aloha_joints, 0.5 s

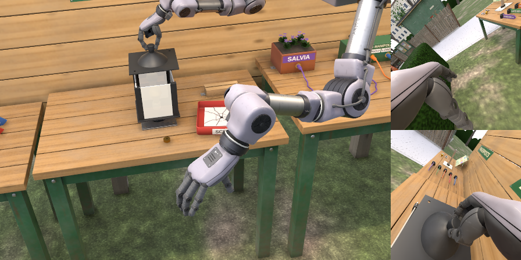R joints -4 36 108 13 -71 40, 462 -476 326, 0 0 -100, 89 -46 0, 21, tips 15 29 124, 22 65 125, 5 64 125, -12 42 56, -28 39 51. L joints 22 23 87 23 -73 -1, 592 424 345, 0 0 -100, -100 0 0, 96, tips 15 12 123, 26 -105 124, 5 -106 125, -16 -106 122, -40 -102 103. Torso joints 683. Base. Camera 846 1102 1026, -27 -78 -57, -93 36 -4
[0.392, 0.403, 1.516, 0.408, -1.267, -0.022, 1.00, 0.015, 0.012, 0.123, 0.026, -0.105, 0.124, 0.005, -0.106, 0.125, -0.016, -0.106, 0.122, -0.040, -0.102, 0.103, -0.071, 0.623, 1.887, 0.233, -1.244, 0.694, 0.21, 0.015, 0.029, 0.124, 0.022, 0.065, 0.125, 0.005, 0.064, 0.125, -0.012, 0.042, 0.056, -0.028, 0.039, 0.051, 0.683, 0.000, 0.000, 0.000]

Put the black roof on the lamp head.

[0.393, 0.403, 1.515, 0.409, -1.266, -0.023, 1.00, 0.015, 0.012, 0.123, 0.026, -0.105, 0.124, 0.005, -0.106, 0.125, -0.016, -0.106, 0.122, -0.040, -0.102, 0.103, -0.027, 0.482, 1.844, 0.138, -1.243, 0.603, 0.06, 0.021, 0.069, 0.104, 0.020, 0.042, 0.117, 0.005, 0.043, 0.114, -0.012, 0.042, 0.056, -0.027, 0.039, 0.052, 0.683, 0.000, 0.000, 0.000]
